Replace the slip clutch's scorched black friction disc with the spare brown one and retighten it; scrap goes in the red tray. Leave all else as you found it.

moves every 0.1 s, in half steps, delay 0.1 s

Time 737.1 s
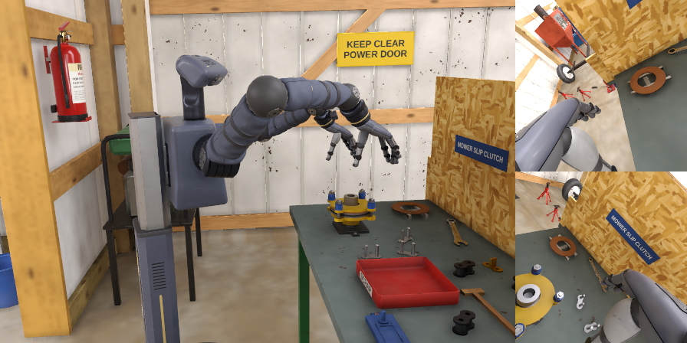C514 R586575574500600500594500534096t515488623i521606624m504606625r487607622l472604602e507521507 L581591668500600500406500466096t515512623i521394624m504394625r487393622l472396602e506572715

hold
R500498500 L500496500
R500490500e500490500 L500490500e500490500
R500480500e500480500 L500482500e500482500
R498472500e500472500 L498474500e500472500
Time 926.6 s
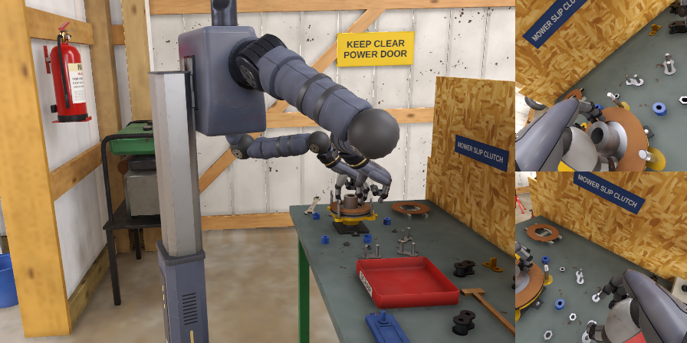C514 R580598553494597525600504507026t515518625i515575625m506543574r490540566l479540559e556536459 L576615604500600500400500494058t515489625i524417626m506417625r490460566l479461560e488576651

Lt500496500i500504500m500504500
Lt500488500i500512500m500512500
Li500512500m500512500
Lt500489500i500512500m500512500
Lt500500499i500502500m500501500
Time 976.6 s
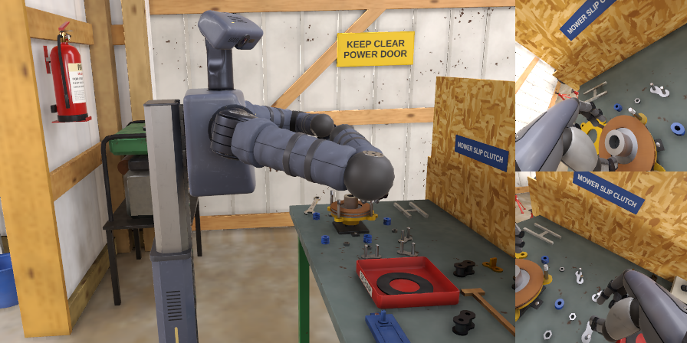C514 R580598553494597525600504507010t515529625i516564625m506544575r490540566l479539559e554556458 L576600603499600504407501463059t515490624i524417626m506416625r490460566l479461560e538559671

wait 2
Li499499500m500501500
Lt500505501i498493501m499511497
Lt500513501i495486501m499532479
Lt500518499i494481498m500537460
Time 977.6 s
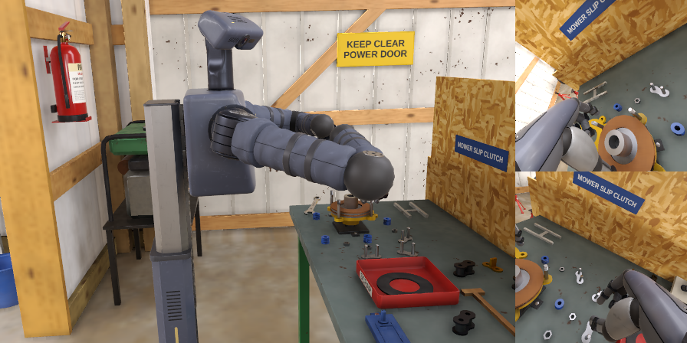C514 R580598553494597525600504507010t515529625i516564625m506544575r490540566l479539559e554556458 L576600603499600504407501463071t515511623i516395624m506456579r490460566l479461560e538559671

hold
Rt500499500i499502501
Rt500490501i499512502
Rt500476502i499526502
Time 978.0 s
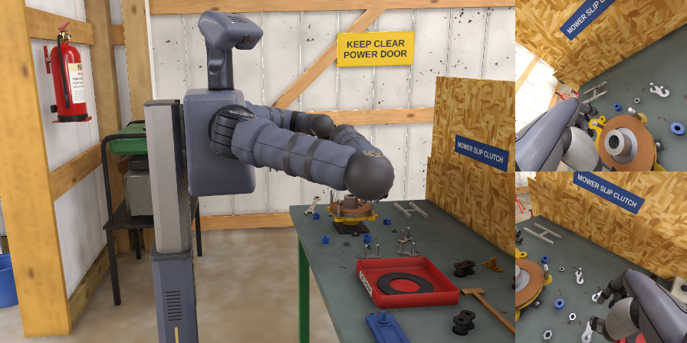C514 R580598553494597525600504507010t515529625i515565626m506544575r490540566l479539559e554556458 L576600603499600504407501463072t515513623i515396624m506456574r490460566l479461560e538559671

Rt500468500i499532499
Rt500469497i501529496
Rt500480496
hold
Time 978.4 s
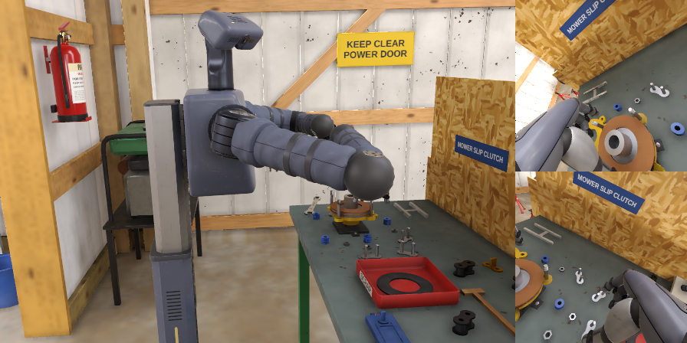C514 R580598553494597525600504507058t515498625i514598626m506544575r490540566l479539559e554556458 L576600603499600504407501463071t515513623i515396624m506456574r490460566l479461560e538559671

Rt500496499
hold
hold
R519500514500494500500t500504501i500498500 L512496508498498498500t500495501i499502500
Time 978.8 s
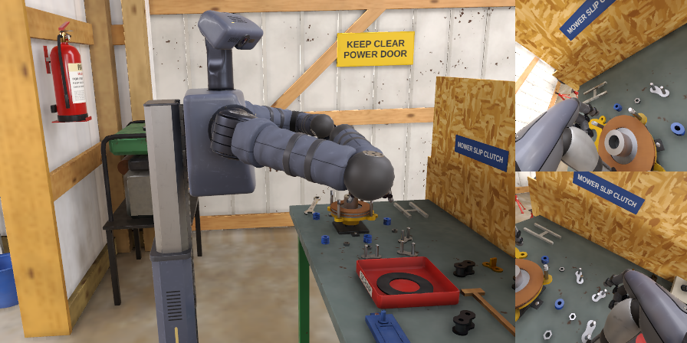C514 R580598553494597525600504507072t515488623i515606624m506544575r490540566l479539559e554556458 L576600603499600504407501463071t515513623i515396624m506456574r490460566l479461560e538559671

R541500530502488500500t500515502i499490502 L524492515493496497500t500485502i499510501
R559500547502484500500t500516499i499488501 L534494524491494496500t500484500i500512501
R571500559502480500500t500514496i500485495 L541496530489494494500t500487496i500509500
R578500561502478498500t500510490i500488492 L550498534487492495500t500490490i500509492
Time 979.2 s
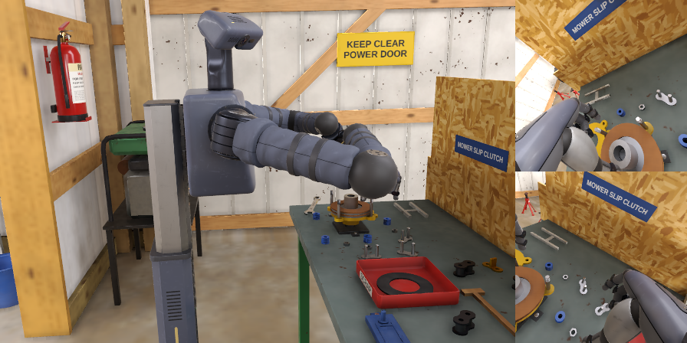C514 R589598560492596525598504517051t515502624i515594625m506544575r490540566l479539559e557556462 L582599606501600499408501460051t515498624i515408626m506456574r490460566l479461560e536559673

R580500561502478498500t501511484i501486483e532492555 L554498536486490493500t501489484i500510486
R580500561504478497500t501511487i501489487 L555500538486490491500t501490486i501511483e478500521
R580500561504478497500t500501498i500500499m500500499r500500499 L557500537486490491500t500495492i501508489e480498521
R578500561502478500500t500500499i500502501 L557500537486490491500t500496497i501503495e483500516
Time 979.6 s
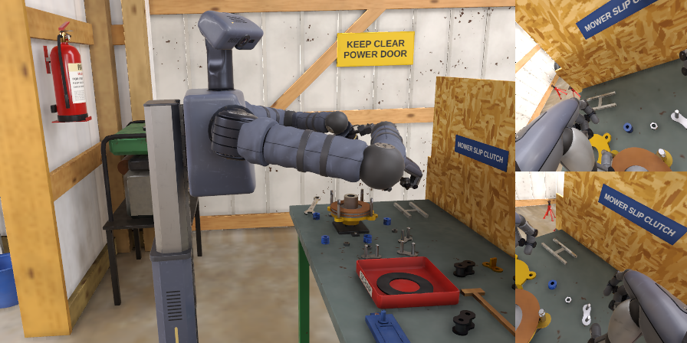C514 R607598574488596525594503533029t516516608i516577609m506544575r490540566l479539559e564555474 L594599614507599489412501453031t516484608i516421610m506456574r490460566l479461560e531559678

R579500563502478500500t500501499i500501499 L555500538486490493500t500499500i500500499
R578500561504478497500t499500499i500498497 L548500535486492493500t501492498i501506498m500500498r500499498l500500498
R575502556504480497500m500500499 L543500530488492492500t500498499i500503499m500500499r500499500l501500500
R561500547502484498500t500499500i500500499r500500499l500501499 L536498525491492494500t500500499i500501500m500500501
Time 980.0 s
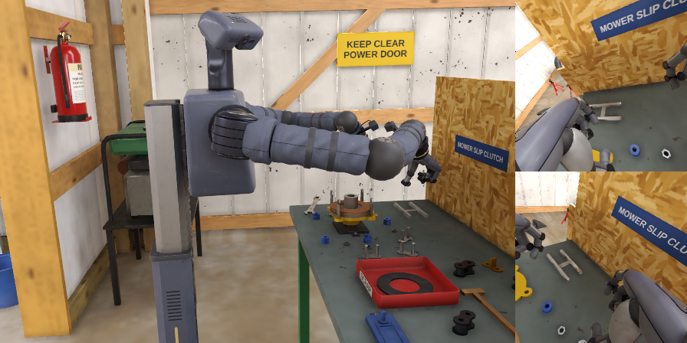C514 R624598587484596524587502549031t515515609i516579610m506544574r490540566l479539559e569555491 L606599621513597479415501447023t516480606i516426607m506456573r490460565l479461559e528559681

R544500534502488498500 L528500519493494495500m500500501l500500501
R522500518 L514500509495498497500i500498501
hold
R500498498m500500499 L500498498
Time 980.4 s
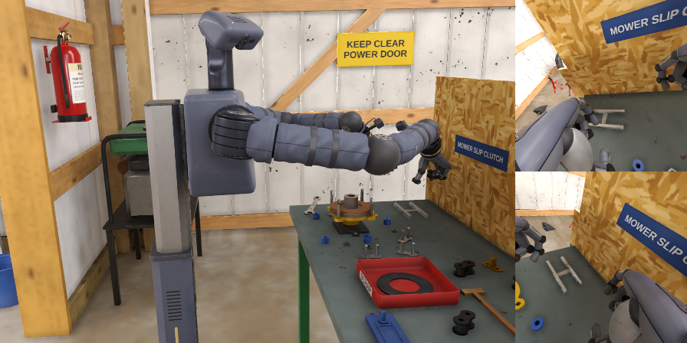C514 R632599593483596524583501555031t516515609i516579609m506544573r490540565l479540558e571556504 L611599625517595475417500445026t516481606i516425608m506456574r490459565l479461560e527560681

Rt500502498i500497499m500500501r500500501l500499501
R500500500t499500500i500499500
Rt499500500m500500501r500501500 B499500502
Rt500501499i500500499m500500499l500500499 B495500512
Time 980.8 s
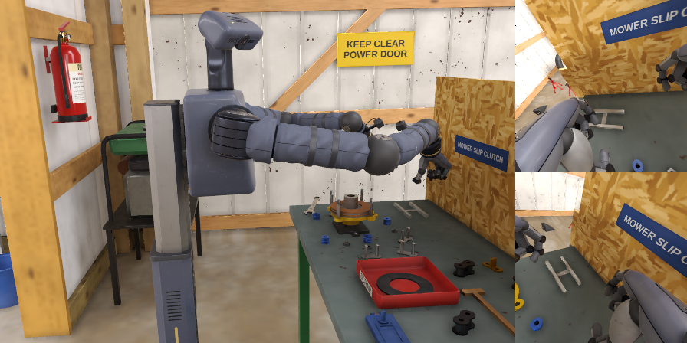C514 R632599593484596524584501555030t515516608i516577608m506544574r490540566l479539559e571556504 L611598624517595475417500445026t516481606i517425608m506456574r490459565l478461560e527560681

Rt501500500i500501500m500500501r500500501l500501500 B488500529
R495496503500498500500m499500500r500499500 L495498503 B482499546
R491494506t500500499i500500499m500500499l501500500 L489496506 B477499556
R491496508t500501499i500499499m500500499r500500499 B475499558
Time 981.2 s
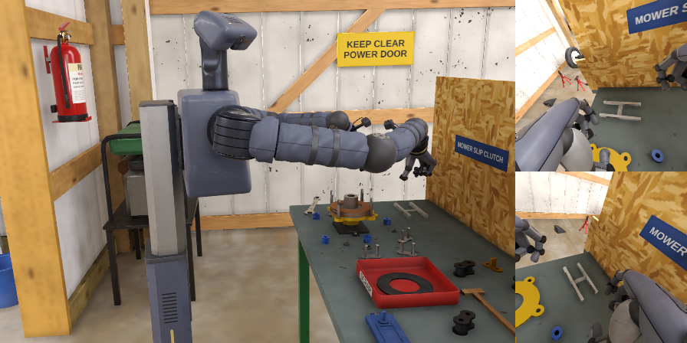C514 R622599610480595522577501564030t516516608i516578608m506544574r490540566l478539559e571556513 L598599638519596478423500436026t516481606i517425608m506456574r490459565l479461560e512560685

B477499553
Ri500499500r500501499 B482499544
R507502492t500501499m500500502r500500501l500500501 B489500527
Rt500502499m500500501 L508502498
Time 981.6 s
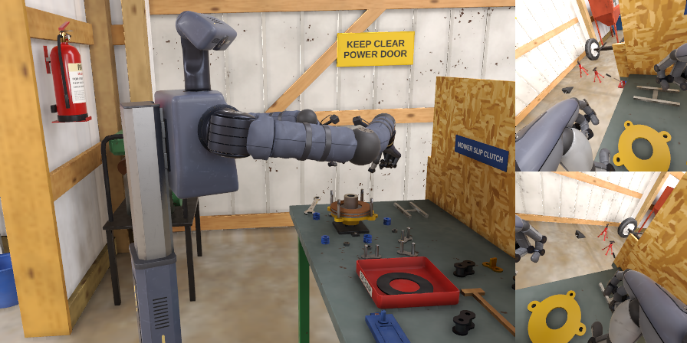C514 R603598632478596519566501575028t516517607i516577607m506544573r490540565l479539559e567556529 L575598656523595480434500425026t516481606i517425608m506456574r490459565l478461560e481560689

R509504496t500501500i500499500m500500501 L510502498
L507502496
hold
hold
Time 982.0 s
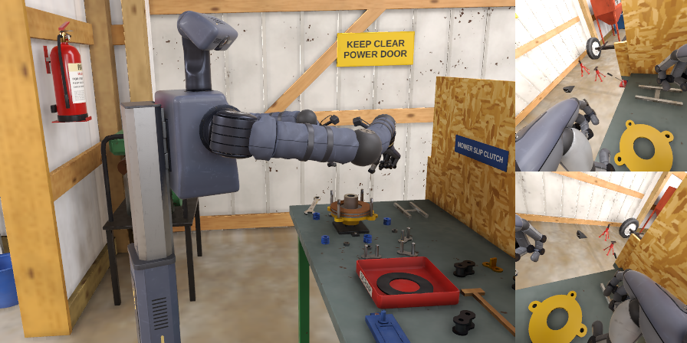C514 R604599631477596519566501575026t516518607i516576607m506543574r490540566l479539559e567556530 L576599656522596480434500425026t516481606i517425608m506456574r490459565l479461560e479561689

hold
hold
hold
hold
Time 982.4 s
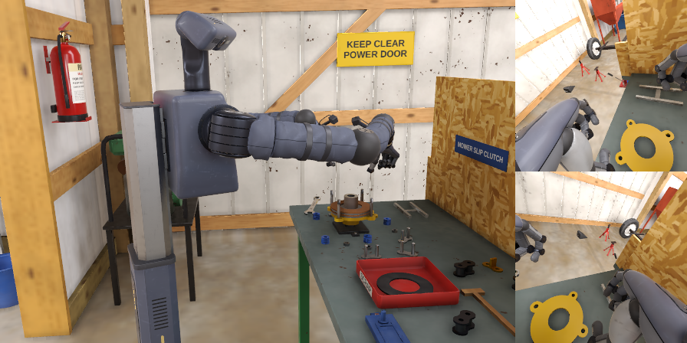C514 R603599632478596519566501575026t516518607i516576607m506543574r490540566l479539559e567556530 L575598656523595481434500425026t516481606i517425608m506456574r490459565l479461560e478561689

hold
R498518500 L498518500
R498540500 L500540500
R500564500 L502564500
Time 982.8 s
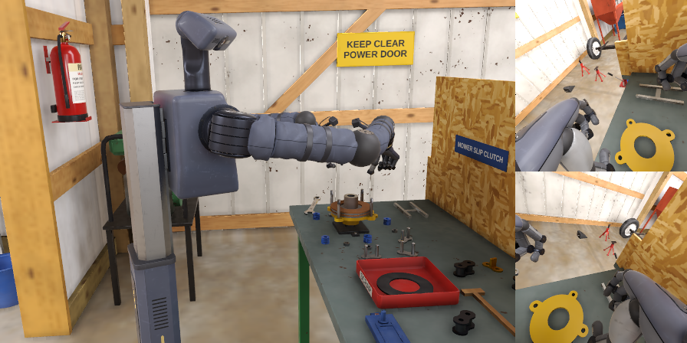C514 R603601632478596519566501575026t516518607i516576607m506543574r490540566l479539559e567557530 L575601656523595481434500425026t516481606i517425608m506456574r490459565l479461560e478561689

R502576500 L502576500
R502580500 L502580500
R500576498 L500576500e498526492
R498562498 L500562500
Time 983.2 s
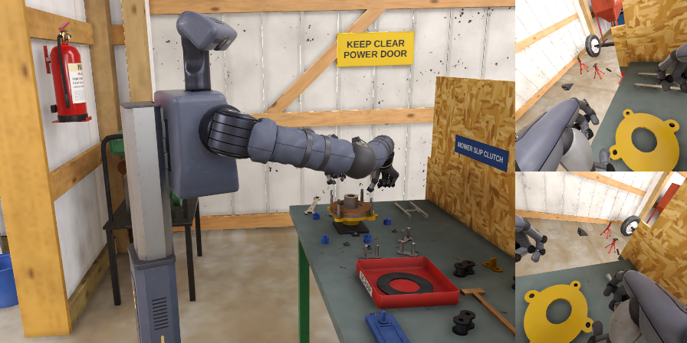C514 R603618632477596519566501575026t516518607i516576607m506543574r490540566l479539559e565565532 L575618656522596480434500425026t516481606i517425608m506456574r490459565l479461560e477568687

R500544500 L500542500
R502522500 L500522500
hold
hold
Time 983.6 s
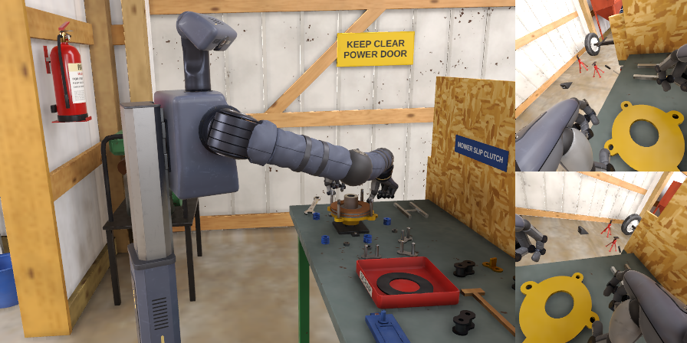C514 R603626632477596519566501575026t516518607i516576607m506543574r490540566l479539559e563570533 L575626656522595481434500425026t516481606i517425608m506456574r490459565l478461560e477572686

hold
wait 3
R500498498
hold
hold
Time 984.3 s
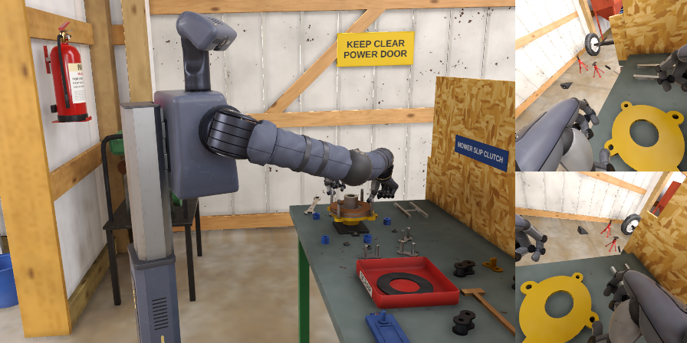C514 R603626631478596519566501575026t516518607i516576607m506543574r490540566l479539559e563570533 L575625656523595481434500425026t516481606i517425608m506456574r490459565l478461560e477572686

hold
R500518498t500501500i500499500e498502500 L500518498i500501500
R499536496500502500500 L500536498500502500500
R499548496 L500548498
R500548498 L500550500
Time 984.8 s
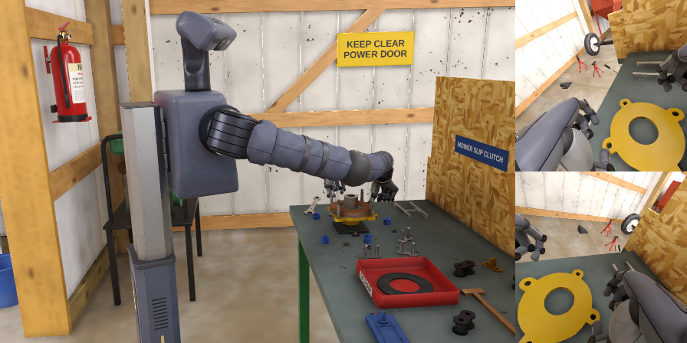C514 R603629631478596519566501575026t516519607i516575607m506543574r490540566l479539559e562571533 L575629656522595480433500425026t516481606i517425608m506456574r490459565l479461560e477573686

R500542500 L500542500
R498532502 L500532500
R498524500 L500526498
R500520500 L502520498
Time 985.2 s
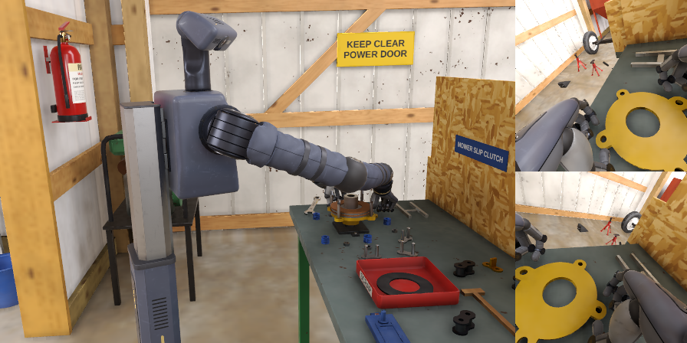C514 R603639631478596519566501575025t516519607i516575607m506543574r490540566l479539559e560576535 L575638656522595480433500426025t516481606i517426608m506456574r490459565l479461560e477578684

R500512500
Rt501500500 L500504500
Li500499500
Lt501500501
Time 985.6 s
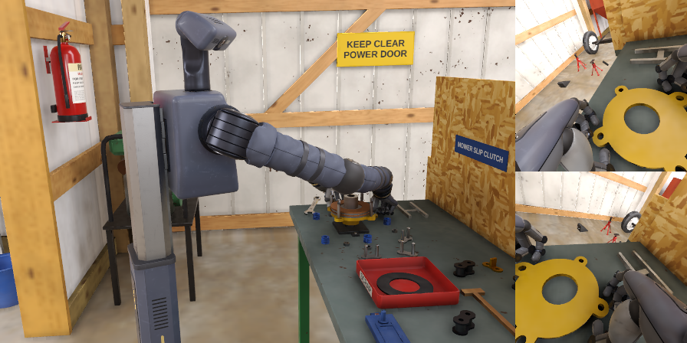C514 R603641631478596519567501575025t516519606i516575607m506543574r490540566l479539559e559577536 L576641656523595480433501426025t516481606i517426608m506456574r490459565l479461560e477579683

Rt500504500i500496500 Lt500497500i500504500
Rt501511500i501489500 L500502500t501489500i501512500
Rt501511500i501489500
Ri502489500 Lt501491500i502511500
Rt500500501i500501500 Lt500500501i500501500
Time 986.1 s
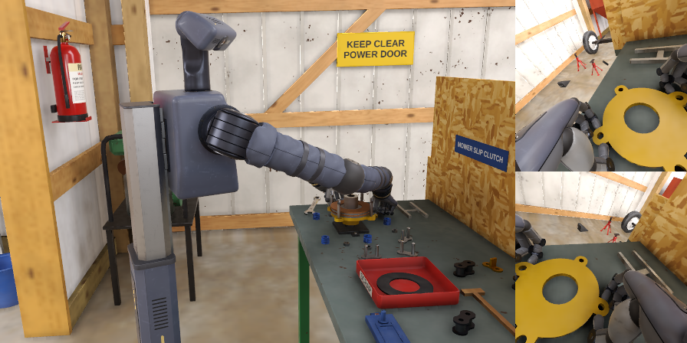C514 R603641631478596519567501575013t517526606i517566608m506543574r490540566l479539559e559577536 L576641656522595480433500426014t517474606i517434608m506456574r490459565l478461560e477579683

Rt499499499i501495497m500500499r500500499l500500499 Lt499500499i501507497m500500499r500500499l500500499
Rt500506496i502489494m500500497r500500497l500500497 Lt500493496i502512493m500500497r500500497l501500497
Rt500512495i503485492l501500497 L500504500t501487494i503516491
Rm500500497r500500497 Lm500500497r500500497l501499497
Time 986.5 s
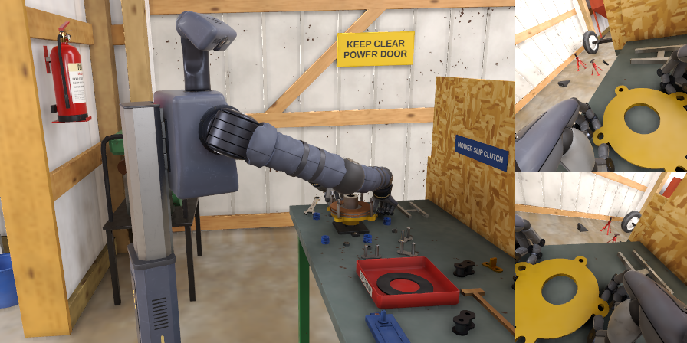C514 R603641631478596519567501575013t518526606i518564607m506543573r490540565l479539558e559577536 L576641656522595480433500426013t517474606i518436608m506456573r490459564l479461558e477579683

R498502500t501515494i503482492m500500497r500500497l501501497 Lt501484494i503519491m500500497r499500497l501499497
R498502500m500500497 L502504500m500500497
Rm500500497r500500497 Lt500484493m500500497r500500497l500500498
Rt500515493i499482490m500500497r500500497l500500498 L503504495i495517490m500500497r500499497l500500498
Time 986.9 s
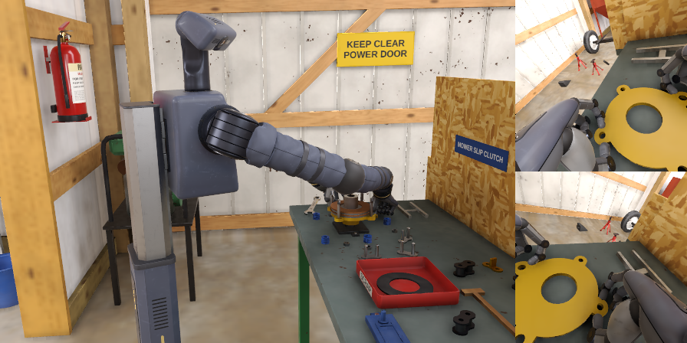C514 R604641630478596519567501574012t519527607i522564608m506544569r491540561l479540555e559577536 L575641656522596481434500425012t519474607i526438608m506456569r490459561l479460555e477579683

hold
Rm500500497r499501498l500500498 Lt501485492m500500497r500499498l500499498
R498502502
hold
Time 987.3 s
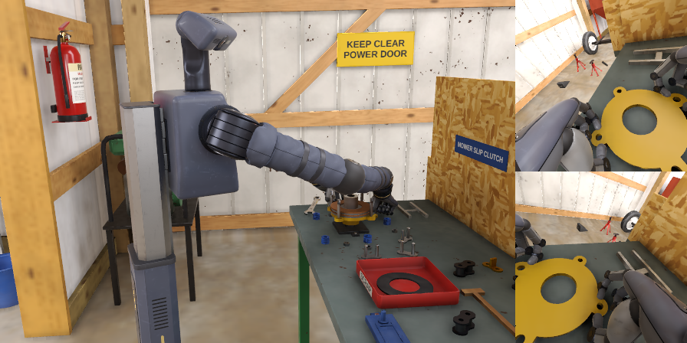C514 R603641630478596519567501574011t519527607i526563609m506544565r490540558l479540552e559577536 L576640655523595480433501426012t513473607i518436609m506456565r490459557l479460552e477579683

Rt501515493i495482489m500501498r500501499l500501499 Lt508485492m500499498r499499499l500499499
R500494500 L499500504
R504484497 L500490502
R509468492t506514492r500501499l500501499 L501470504
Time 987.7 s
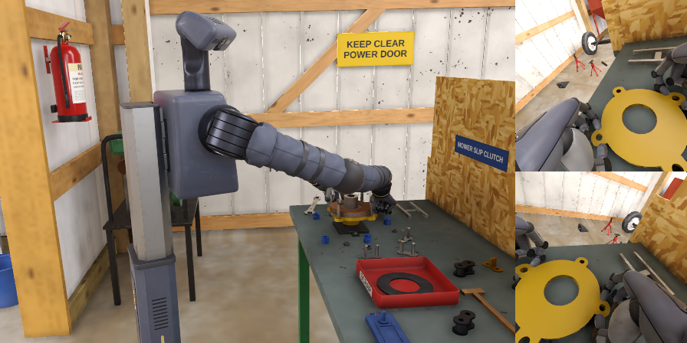C514 R602640631477596519566501575011t515528607i520565610m506544563r490541557l479541551e559577536 L576640655523595480432501426012t514473607i518436609m506455563r490458557l478459551e477579683

R507448492 L499448504
R505422495 L496424503
R505408495 L495408503e501462516
R505400497 L497402505e502454518
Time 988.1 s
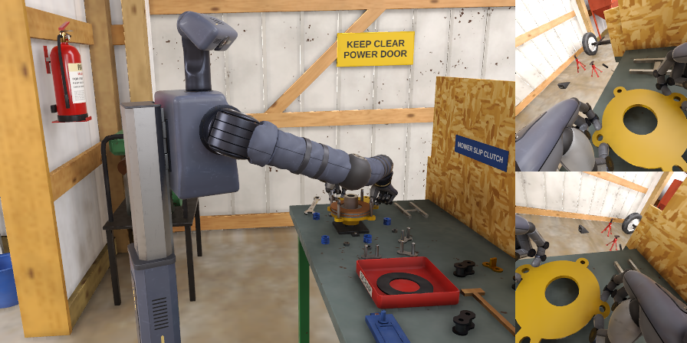C514 R603629631477596519566501575012t516527608i518565610m506545563r490542556l478542551e562573533 L576629655522595480433500426012t519473607i518436610m506455563r490458556l478458551e477576685

R507402492 L496404501
R501412475 L490414484
R494428450e522464438 L484428461
R484454424 L474456432
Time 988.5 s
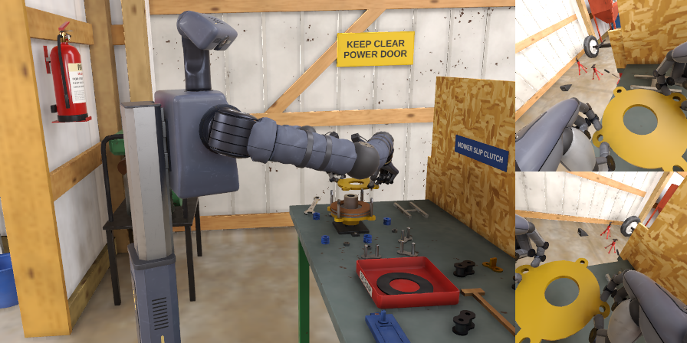C514 R602611629477596518566501575012t517527607i518565610m506545563r490542556l478542551e566564528 L575611652522595480433500426012t519473607i518436610m506455563r490458556l478458551e478568687

R480478404 L468480413
R476492397500502500500 L466492405e536508476
R476492397 L466494407e541508471
R477492399 L467494409e544512466
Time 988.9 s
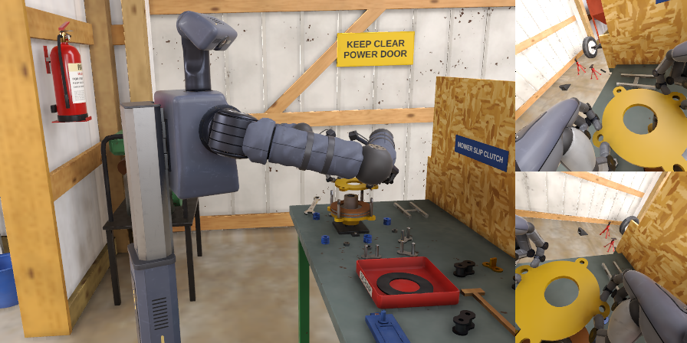C514 R596607609478596519565501576012t517527607i518565610m506545563r490542556l478542551e568562508 L569607633522595480433500426012t519473607i518436610m506455563r490458556l478458551e484569684

R478496406 L466498415500496500500
R485502430 L475506438
R495510454500502500500 L484512462
R499506478 L491508488
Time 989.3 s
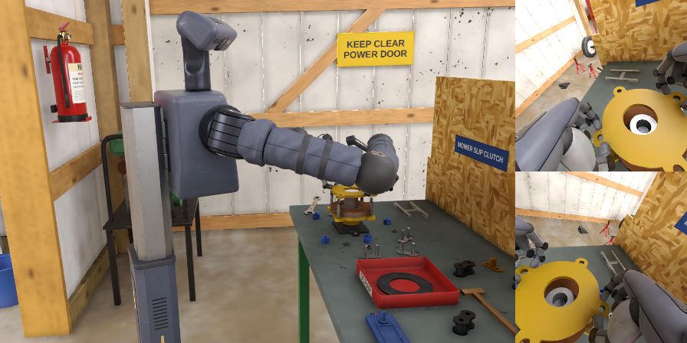C514 R591608594478596519565500576012t517527607i518565610m506545563r490542556l478542551e565562489 L564608618522595480433500426012t519473607i518436610m506455563r490458556l478458551e493572676

L494502501t501485493i504519487r500499499
hold
R505494495
hold
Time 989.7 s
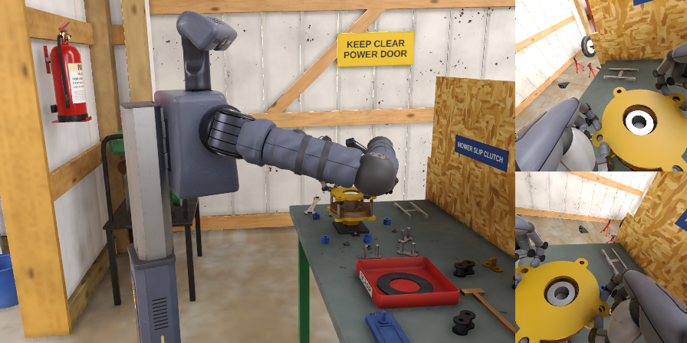C514 R590610592477596519565501576013t517527608i518565610m506545563r490542556l478542551e564563487 L563610616522595480433500426012t518473607i517436610m506455563r490457556l478458551e494574675

R505490495500504500500 L495492505500500502500
R505488497498504502500 L495490507
R505494497 L495496507
R505500495500504500500 L497504507
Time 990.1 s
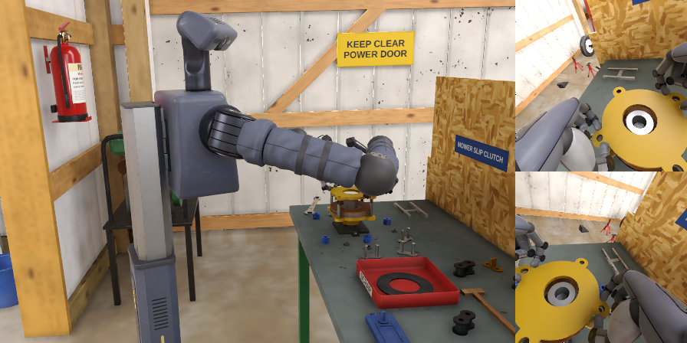C514 R590609592476595518565502576013t517527608i518564610m506545563r490542556l478542551e564563487 L563609616521596479432499426012t519473607i517436610m506455563r490457556l478458551e493573675

R505504495t505515493i503481487r499501499 L497508505
R507504494 L497506505
R505500495 L497502505
hold
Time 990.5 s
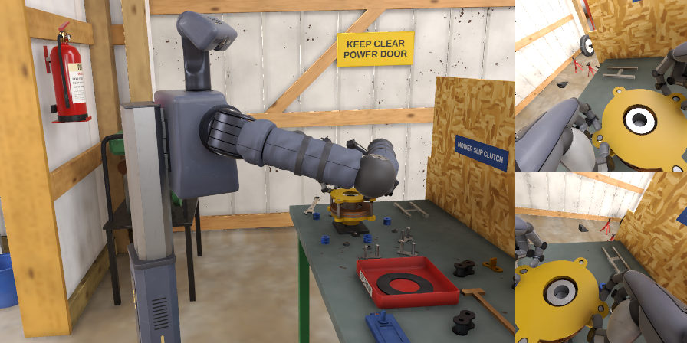C514 R590611592476595518566502575013t519527608i520564610m506545563r490543556l478542551e564564487 L563611616521596479432499426012t518473608i517436610m506455563r490457556l478458551e493574675

hold
hold
R505506495498502500500 L496508503500498502500
R505520495498502502500 L498520502499498504500
R505524497498502502500 L499524504497498505500
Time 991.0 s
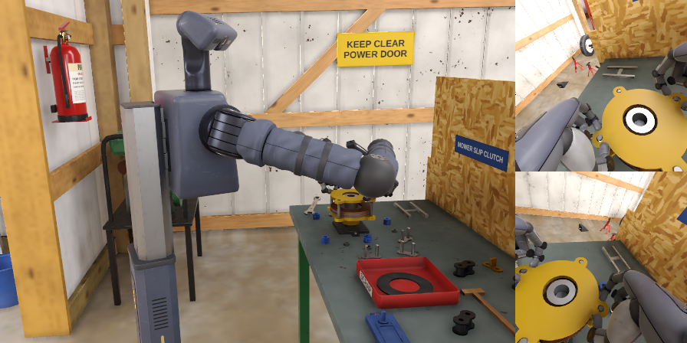C514 R590612592476595518566502575013t519527608i520564610m506545563r489543556l478542550e564564487 L563612616521596479432499426012t518473608i517436610m506455563r490457556l478458551e493575675

R505522497498502502500 L499522504e496504501
R503516495 L496518503500498502500t501485492
R503512495 L496512503
L496506503
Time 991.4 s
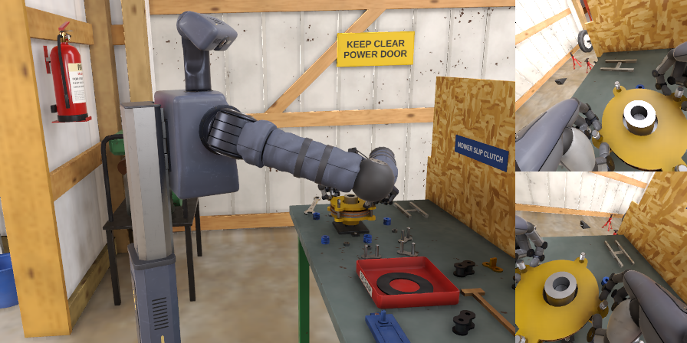C514 R590618592473595517566505575013t519527608i520564610m506545563r489543556l478542550e563567488 L564618616518596478432496426012t518473608i517437610m506455563r490457556l478458551e492576675

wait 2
Rt503512494i501484490 L497494505t500488495i503515491
R505492497t501504498i500495497 Lt500496498i501505497
R505490497t499499500i499501500 L498492502t500501500i500499500
R504490497t498498500i499503500 L498492502t500503500i500498500
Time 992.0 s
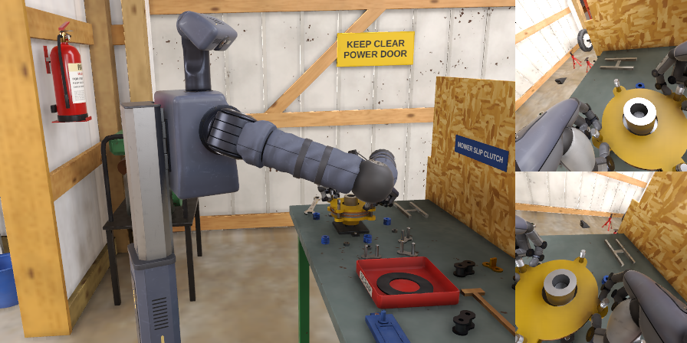C514 R591620592473595517566505575013t520526608i522564610m506545563r489543556l478542550e563567489 L563619616518596478432496426012t518473608i517437610m506455563r490457556l478458551e492577675

R502492498500502500500t499496501i500504500 L498492502t499504500i499496500
R500494500t499493500i499509499m500499503r500499502l500499501 L498494502t499505500i499494500m500500501r500500501
Rt498493499i497510498m500499506r500498506l501498505 Lt499508500i499489498m500501505r500501502l500501501
R500494500t498496498i497507499r500499504l500499504 L500496500t499504499i499492498m500502507r500502506l501502505
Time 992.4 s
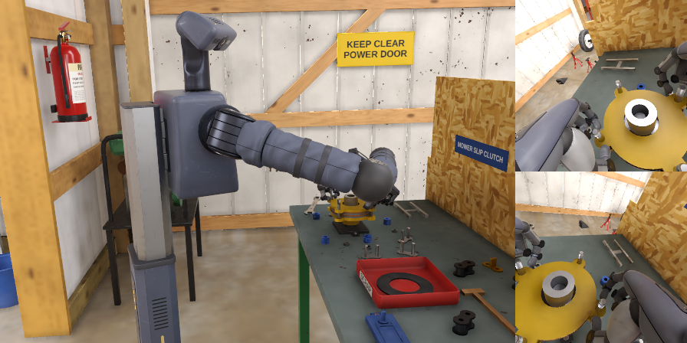C514 R591618591474595517567505574019t519522609i520568609m506544563r489542556l478542551e563567488 L563618616518596478433496426018t518477608i517433610m506455563r490457556l478458551e492577675

R498484500m500500506r501498504l501498504e504486499 L500484500m500502508r500501504l500501504
R498470500t499501499i499500500m500500506r500499505l500499504 L500470498m500500506r500503504l501502504
R500448498l501499504 L500448500m500499504r500502504l501502503
R500428500m500500503r500501503 L500430500l501501503
